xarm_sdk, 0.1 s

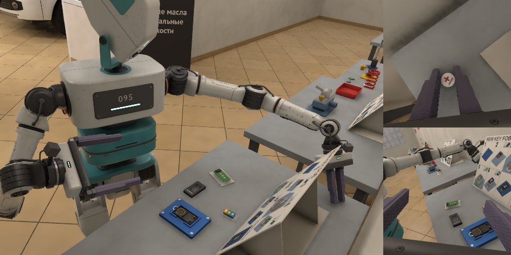R 382 -91 268, -9 98 -17, 90 0 -43, 128. L 616 608 17, 50 -9 -86, -18 -98 0, 23. Base. Camera 1034 -312 788, -72 47 -52, 51 86 7
right.set_servo_cartesian([382.0, -90.5, 268.5, -111.3, -62.3, 24.0])
right.set_gripper_position(850)
left.set_servo_cartesian([616.3, 607.6, 16.9, 180.0, -30.8, -10.5])
left.set_gripper_position(155)
base.move(0.0, 0.0, 0.0)

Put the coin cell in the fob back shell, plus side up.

left.set_servo_cartesian([614.1, 607.5, 24.9, 179.9, -30.8, -10.4])
left.set_gripper_position(138)
base.move(0.0, -0.1, 0.0)
